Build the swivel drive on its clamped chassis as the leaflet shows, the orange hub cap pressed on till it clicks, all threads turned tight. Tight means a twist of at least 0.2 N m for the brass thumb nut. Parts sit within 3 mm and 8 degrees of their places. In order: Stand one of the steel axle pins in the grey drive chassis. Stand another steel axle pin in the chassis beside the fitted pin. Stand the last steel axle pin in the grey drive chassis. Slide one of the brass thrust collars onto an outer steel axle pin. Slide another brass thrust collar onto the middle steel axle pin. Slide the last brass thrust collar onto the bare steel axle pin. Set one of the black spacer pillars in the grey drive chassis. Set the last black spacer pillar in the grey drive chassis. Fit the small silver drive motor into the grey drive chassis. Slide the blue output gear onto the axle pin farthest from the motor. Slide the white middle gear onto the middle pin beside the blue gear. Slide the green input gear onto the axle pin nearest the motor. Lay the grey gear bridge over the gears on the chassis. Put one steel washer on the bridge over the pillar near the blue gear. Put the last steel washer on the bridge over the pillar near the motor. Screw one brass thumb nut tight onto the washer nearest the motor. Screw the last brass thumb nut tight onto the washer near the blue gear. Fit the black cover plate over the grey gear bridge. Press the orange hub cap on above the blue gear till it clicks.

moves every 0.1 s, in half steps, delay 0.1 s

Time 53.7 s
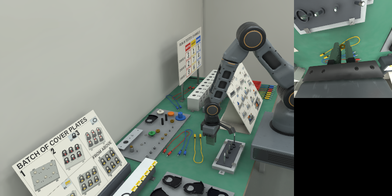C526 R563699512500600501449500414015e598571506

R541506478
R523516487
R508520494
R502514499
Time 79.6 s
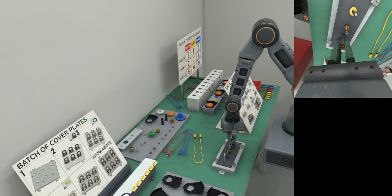C526 R585702520501600500400501500015e610571510

hold
hold
hold
R500506500
R500512500
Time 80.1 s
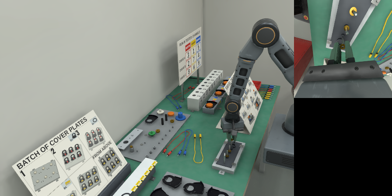C526 R585702520501600500400501500015e610572510

R500514500
R500514500
R500520500
R500526500
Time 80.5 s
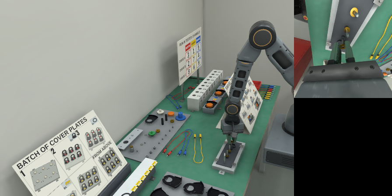C526 R585705520501600500400501500015e607574512

R500532500
R500534500
R500530500
R500520500
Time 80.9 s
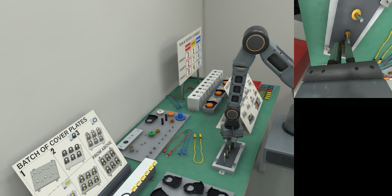C526 R585712520501600500400501500015e601579513

R500510500
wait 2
R500502500500500500510
R500502500500500500509
hold
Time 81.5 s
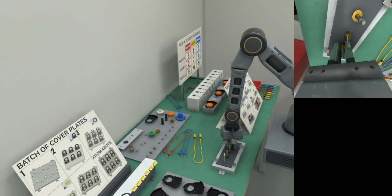C526 R585713520500600500400500500015e600580514

hold
hold
hold
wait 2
R503486500
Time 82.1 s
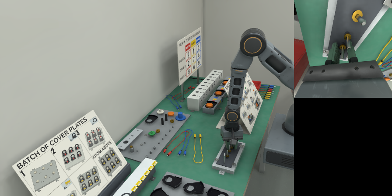C526 R585713520500600500400500500024e600580514

R501470502
R498450501
R494436505500496500506
R477434526500486500500
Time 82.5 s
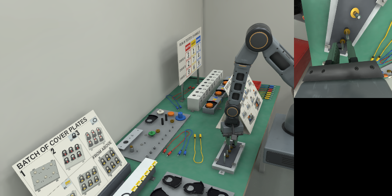C526 R585704521500600500400500499024e608573511

R456444547500476500500
R439470565499472498500
R433496573499474498500
R430508576500476500500
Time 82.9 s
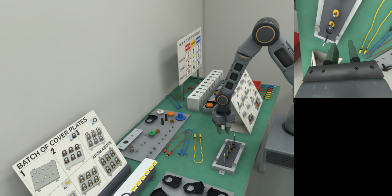C526 R573697533501600500402501481030e610573515

R430510576501476502500
R430510576501476502500
R430510576502478499500
R430510576502480499500
